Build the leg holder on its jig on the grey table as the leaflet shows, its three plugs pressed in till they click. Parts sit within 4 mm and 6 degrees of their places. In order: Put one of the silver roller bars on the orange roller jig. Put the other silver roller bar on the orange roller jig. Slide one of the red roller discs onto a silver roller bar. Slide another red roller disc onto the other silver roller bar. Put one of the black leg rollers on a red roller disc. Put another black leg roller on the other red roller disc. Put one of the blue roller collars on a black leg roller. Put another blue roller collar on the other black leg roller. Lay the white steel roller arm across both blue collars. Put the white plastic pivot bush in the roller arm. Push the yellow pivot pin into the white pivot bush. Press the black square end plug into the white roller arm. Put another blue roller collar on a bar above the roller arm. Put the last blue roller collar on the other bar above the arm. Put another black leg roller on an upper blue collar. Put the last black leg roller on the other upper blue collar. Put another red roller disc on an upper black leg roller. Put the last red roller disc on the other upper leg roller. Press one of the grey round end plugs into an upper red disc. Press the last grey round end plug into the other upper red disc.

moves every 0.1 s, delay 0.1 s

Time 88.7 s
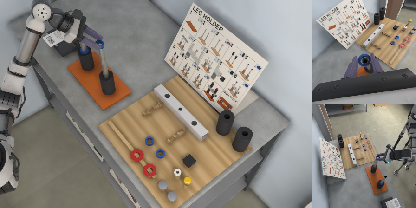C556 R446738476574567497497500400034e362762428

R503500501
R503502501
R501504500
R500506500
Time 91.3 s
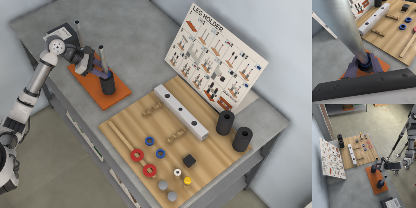C556 R447781476574567497496500400034e361788414

hold
hold
hold
hold
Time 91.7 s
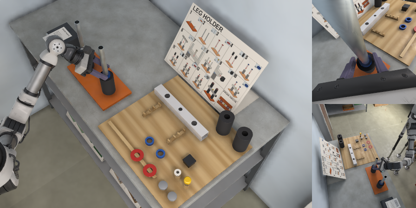C556 R447781476574567497496500400048e361788414

hold
hold
hold
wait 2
R489493501e498500499
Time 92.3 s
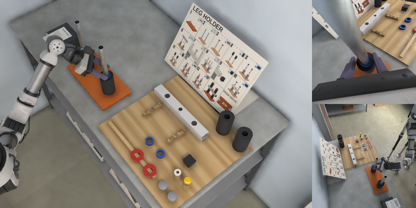C556 R447781476574567497496500400048e361788413

R478486500
R474484493501503502500
R478487485502505504500
R486492476503506505500
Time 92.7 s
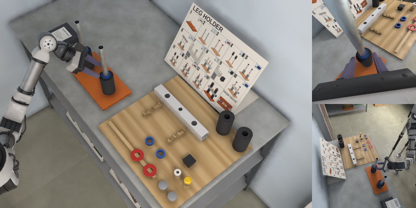C556 R438775473573569496493501400048e357787413

R497496468503507506500e488498496
R512499463503509506500e491494500
R526501462503510507506
R538504466503511508500
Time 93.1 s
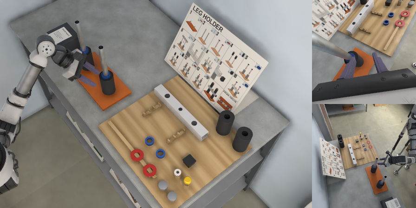C556 R442774459565575491481505402048e354785413

R546505472504512508500
R550505478504512508500
R552505482504512509500
R554506487504512509500
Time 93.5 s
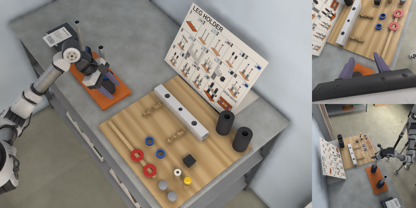C556 R462777449553584485463507407054e366778422

R554507491505512508500
R554508493505512508500
R554508495505512508500
R554509498505512508500
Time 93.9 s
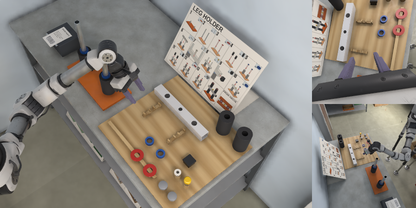C556 R485780445538591483446507416054e386766429

R554511500505512508500e559474503
R553513501505512509500e562475496
R553515502505512509500
R550519503505512508500
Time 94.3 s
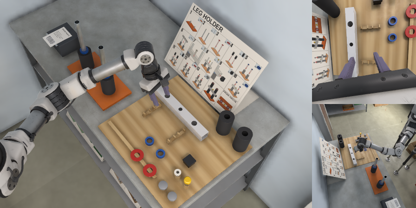C556 R508785446522596483431503428054e413755428

R544523504505511507500
R530523504504509506500
R515520503503506504500
R505513503
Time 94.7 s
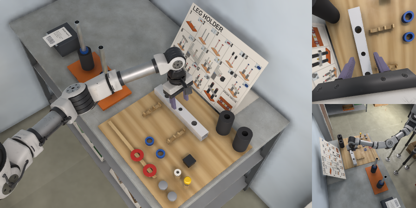C556 R521794446511598485421500438054e432748420

hold
R500501501501500500500
hold
R500502500
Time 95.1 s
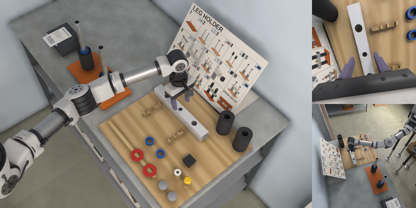C556 R522796447511599487421500438054e433748420

R500512499
R499523499
R499527500
R500524500
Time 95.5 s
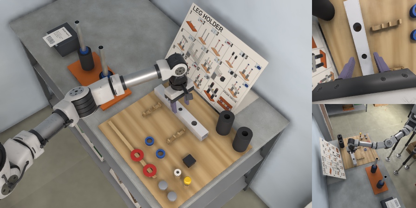C556 R521804447511599487421500438054e432751420

R500514500
R500506500
hold
R500500500500500500473
